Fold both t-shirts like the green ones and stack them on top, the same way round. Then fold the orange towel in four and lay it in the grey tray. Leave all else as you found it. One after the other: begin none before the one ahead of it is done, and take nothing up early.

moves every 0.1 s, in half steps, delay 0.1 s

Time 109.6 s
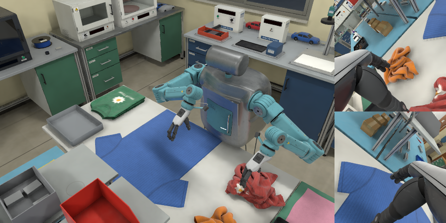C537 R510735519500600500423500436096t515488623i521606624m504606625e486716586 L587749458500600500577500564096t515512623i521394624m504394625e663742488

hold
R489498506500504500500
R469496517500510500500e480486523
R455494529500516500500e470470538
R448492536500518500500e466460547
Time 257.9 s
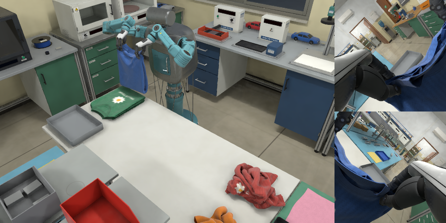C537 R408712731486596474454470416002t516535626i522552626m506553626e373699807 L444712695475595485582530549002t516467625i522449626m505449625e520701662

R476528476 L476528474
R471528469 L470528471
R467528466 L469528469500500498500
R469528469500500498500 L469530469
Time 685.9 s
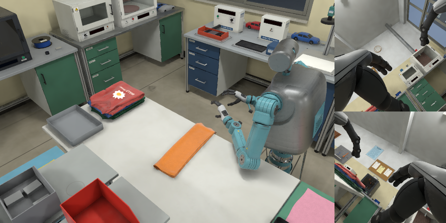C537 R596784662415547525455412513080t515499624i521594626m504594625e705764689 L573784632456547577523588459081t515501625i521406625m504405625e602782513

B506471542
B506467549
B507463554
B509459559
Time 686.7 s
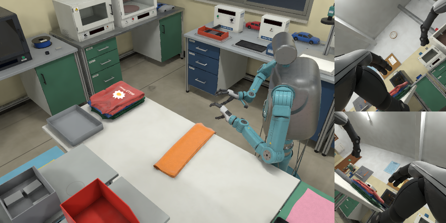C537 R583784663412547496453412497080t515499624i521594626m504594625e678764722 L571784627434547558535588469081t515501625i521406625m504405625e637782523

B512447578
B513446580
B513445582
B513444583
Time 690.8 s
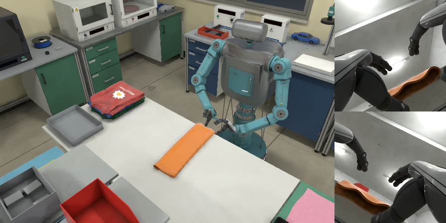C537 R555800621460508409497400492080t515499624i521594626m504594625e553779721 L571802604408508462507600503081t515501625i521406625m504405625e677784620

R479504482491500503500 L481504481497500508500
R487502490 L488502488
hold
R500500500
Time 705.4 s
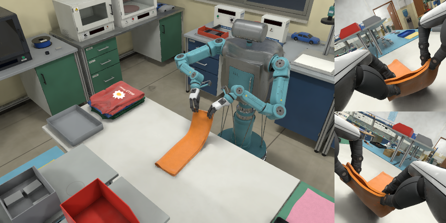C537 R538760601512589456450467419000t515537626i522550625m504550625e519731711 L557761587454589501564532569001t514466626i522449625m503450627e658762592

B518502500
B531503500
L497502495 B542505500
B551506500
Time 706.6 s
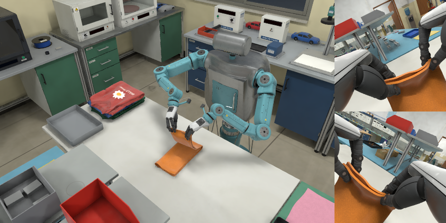C537 R500761554513589457450468419000t515537626i522550625m504550625e483731666 L519761539455589501564532569001t514466626i522449625m503450627e622761546

B522502500
B510501500
hold
hold
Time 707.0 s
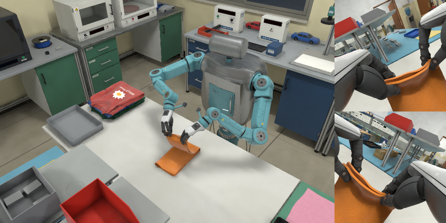C537 R495761547513589457451468419000t515537626i522550625m504550625e477731657 L514761533455589501564532569001t514466626i522449625m503450627e616761538

hold
R498502500
hold
hold
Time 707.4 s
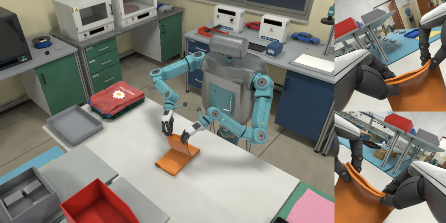C537 R496760548512589456451467419000t515537626i522550626m504550625e477731658 L515760533454589501564532569001t514466626i522449625m503450627e616761538

hold
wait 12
R495506493502500498500 L497506495502500498500
R492512489505500497500 L492512489505500497500
R488516484507500495500 L488516484507500495500
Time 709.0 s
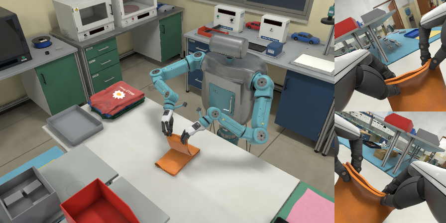C537 R495761547513589457450468419000t515537626i522550626m504550625e477731657 L514761533455589501564532570001t514466626i522449625m503450627e616761538

R487518482507500493500 L486518484509500493500
R485520479509500493500 L485520481509500493500
R485524479509500493500 L485522479509500493500
R483526477509500491500 L485524479509500491500
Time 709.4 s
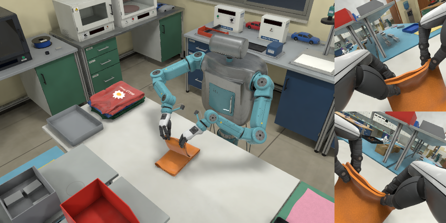C537 R493765544517591462449475418000t515537626i522550626m504550625e478731653 L512765529459591507566525571001t514466626i522450625m503450627e613760538

R483526477509500491500 L483526479509500491500
R481526477511500492500 L481528477509500491500
R483530477511500492500 L483530477511500492500
R483530477511500492500 L483530477511500492500i497520490
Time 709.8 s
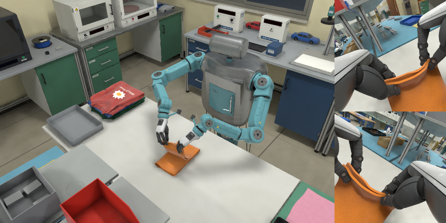C537 R489771539523592469448485416000t515537626i522550625m504550625e481730647 L508771525465593513567515573001t514466626i522450625m503450627e609759538

R483532477511500492500 L483532479511500492500
R483530477509500491500 L485530479509500491500
R483532479509500491500 L487530480509500491500
R485530481509502491500 L487530482509500491500t505463483
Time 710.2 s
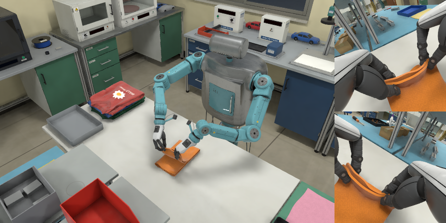C537 R486777534529593477448495415000t515537626i522550625m504550625e485731639 L505777521471593521568505573001t514466626i521450625m503450627e605757539

R487528482509502493500 L487528482509498493500
R488526484509500495500 L488526486507500493500
R490526486507500495500 L490524486507500495500
R490522488505500495500 L492522489507500495500
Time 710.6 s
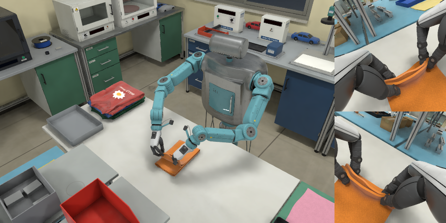C537 R483783531534593483447504415000t515537626i522550625m504550625e492732631 L502784517476593528568496573001t514466626i521450625m503450626e600754540

R491518491505500497500 L493520491
R497512493 L497510495502500498500
hold
R500500500
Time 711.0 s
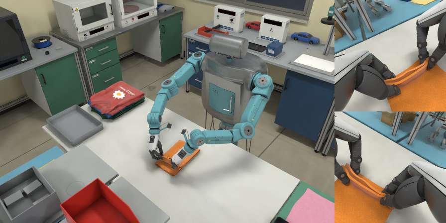C537 R482787529537592486448508415000t515537626i522550625m504550625e498733625 L501787515479593531568491573001t514466626i521450625m503450626e597753540

hold
hold
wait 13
Rt504532486i497481491m501493496 Lt504467486i498516492m502510494
Rt502513494i499500499m500505499 Lt503485494i499500498m501497498
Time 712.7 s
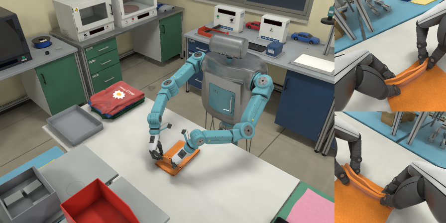C537 R482787529536592486447508415000t515537626i522550625m504550625e498733625 L501787515479593531568491573001t514466626i521450625m503450626e597753540

Rt501491499i500517501m500518501 Lt501507498i500481501m501481499
Rt500482499i499522500m500521500 Lt501515499i500479501m500477499
Rt501479499i499523499m500522500 Lt501519499i500477499m500478499
Rt500486500i499514499m500511500 Lt500513500i500488499m500489499
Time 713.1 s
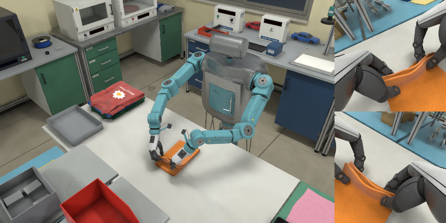C537 R482787529536592486447508415016t515532624i522562626m504564625e498733625 L501787515479593531568491573019t515469624i521436626m504435625e597753540

Rt500495499i500505499m500504500 Lt500504500i500496499m500497500
Rt500500501
Rt500501500
Ri500499500
hold
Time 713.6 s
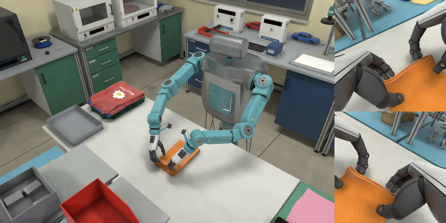C537 R482787529536592486447508415040t515519624i521575625m504575625e498733625 L501787515479593531568491573041t515481624i521426625m504425625e597753540

hold
R495500495497500504500 L495500493495500503500
R492498489493500505500 L490500488493500505500
R488498484491500507500 L488498486491500507500
R486498484489500508500 L486496484488500510500
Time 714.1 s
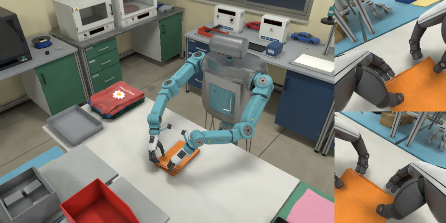C537 R481787527534592483447504415040t515519624i521574625m504575625e498733625 L500787514476593528568495573040t515481624i521426625m504425625e597753541

R483498481488500510500 L485496481488500510500
R483494479486500512500 L483496479486498510500
R487490482486500512500 L487490482486498510500
R490486488489500508500 L494486487488500510500
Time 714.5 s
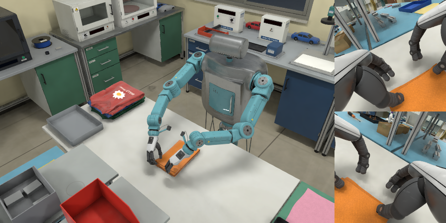C537 R477786522527593475448492415040t515519624i521574625m504575625e500733623 L496786509469593519567507574040t515481624i521426625m504425625e596753541

R497476495493500505500 L500476490493500507500
R500464498495500503500 L503468494495500503500
R500460500497500504500e477480517 L505462497497500504500
R500464500497500504500e480478513 L507462495497500504500
